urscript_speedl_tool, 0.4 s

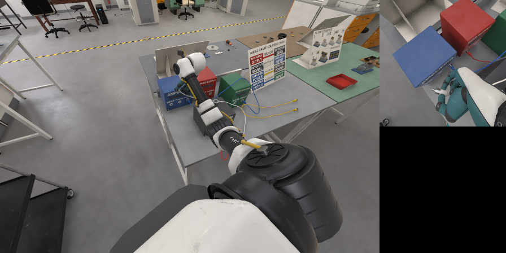R -69 487 620, -68 71 -15, 47 59 66, 2, tips 18 34 106, 20 57 108, 7 45 63, -10 43 56, -22 42 51. Base. Head -38 52. Camera 1536, 0 79 61, 100 0 0

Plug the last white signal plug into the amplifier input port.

speedl(in_tool([-0.047, 0.041, 0.157, -0.11, 0.37, 0.61]), a=5)
rq_move(255)
set_thumb([0.000, 0.000, 0.000])
set_index([0.000, 0.000, 0.000])
set_middle([0.000, 0.000, 0.000])
set_ring([0.000, 0.000, 0.000])
set_little([0.000, 0.000, 0.000])
set_base([0.000, 0.000, 0.000])
set_head([0.00, 0.00])
